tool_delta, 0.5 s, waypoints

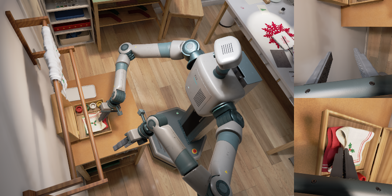R -137 1396 552, -44 86 -26, -81 -50 -30, 3. L 7 1048 281, -55 81 -18, 71 58 40, 59. Base. Camera 1448, 11 88 46, 99 -13 0

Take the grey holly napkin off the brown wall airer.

R500498501493500499517 L500500500 B500500500
